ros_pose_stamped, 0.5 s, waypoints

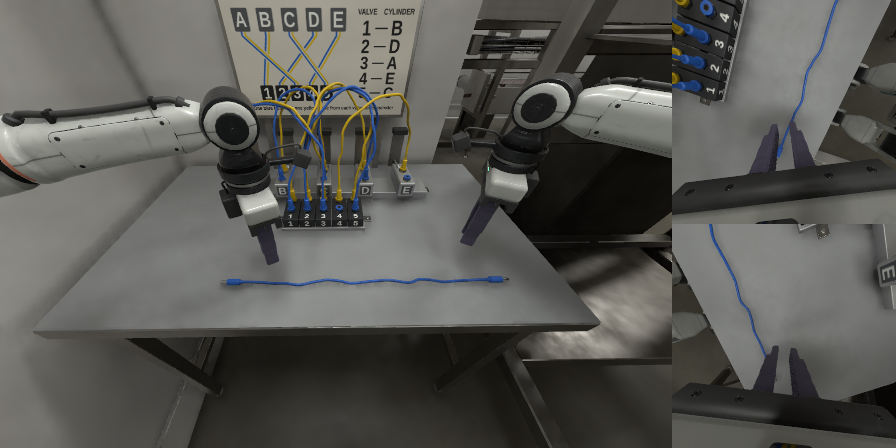R 489 -286 94, 2 -2 -100, 89 -46 2, 21. L 446 134 86, 2 2 -100, -88 -48 -3, 21. Base. Head 0 43. Camera 153 0 437, 73 0 -68, 0 -100 0
right_pose: {position: {x: 0.4894, y: -0.2856, z: 0.0936}, orientation: {x: 0.855, y: 0.518, z: 0.004, w: 0.012}}
right_gripper: {position: 0.0205}
left_pose: {position: {x: 0.4459, y: 0.1342, z: 0.0861}, orientation: {x: -0.861, y: 0.508, z: -0.002, w: 0.014}}
left_gripper: {position: 0.0205}
base: {forward: 0.0000, left: 0.0000, turn_left: 0.000}
head: {pan: 0.000, tilt: 0.749}

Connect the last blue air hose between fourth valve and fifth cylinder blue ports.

right_pose: {position: {x: 0.4371, y: -0.3139, z: 0.0635}, orientation: {x: 0.696, y: 0.688, z: -0.147, w: 0.144}}
left_pose: {position: {x: 0.4272, y: 0.1844, z: 0.0640}, orientation: {x: -0.704, y: 0.679, z: 0.148, w: 0.145}}
base: {forward: 0.0001, left: 0.0000, turn_left: 0.000}
